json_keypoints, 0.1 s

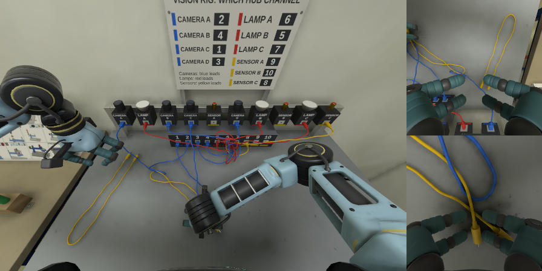R 250 2 -5, 14 -1 -99, -7 -100 0, 21, tips 19 -18 109, 19 19 109, -19 19 108, -19 -18 109. L 350 291 235, 0 -1 -100, 0 100 -1, 25, tips 19 21 109, 19 -21 109, -19 -20 109, -19 20 109. Base. Head 0 47. Camera 132 2 574, 68 0 -73, 0 -100 0
{"right": {"points": [233.6, 2.7, 114.2, 251.8, 22.2, -4.5, 249.0, -18.6, -4.6], "thumb": [18.6, -18.2, 109.2], "index": [18.6, 19.0, 108.9], "middle": [-18.6, 18.6, 108.4], "ring": [-18.6, -18.4, 108.5]}, "left": {"points": [350.0, 291.9, 355.2, 349.7, 314.0, 235.1, 349.7, 268.5, 235.4], "thumb": [18.6, 20.6, 109.3], "index": [18.6, -21.1, 109.2], "middle": [-18.6, -20.5, 108.9], "ring": [-18.6, 20.3, 109.1]}, "base": [0.0, 0.0, 0.000], "head": [0.000, 0.815]}

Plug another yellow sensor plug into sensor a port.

{"right": {"points": [242.0, 1.7, 111.9, 260.3, 16.7, -6.8, 258.1, -15.4, -6.9], "thumb": [18.6, -13.2, 109.2], "index": [18.6, 14.0, 108.9], "middle": [-18.6, 14.6, 109.4], "ring": [-18.6, -14.4, 109.5]}, "left": {"points": [350.1, 292.1, 355.2, 349.7, 314.5, 235.1, 349.8, 268.4, 235.4], "thumb": [18.6, 20.5, 109.3], "index": [18.6, -21.5, 109.5], "middle": [-18.6, -20.2, 108.7], "ring": [-18.6, 19.9, 108.9]}}
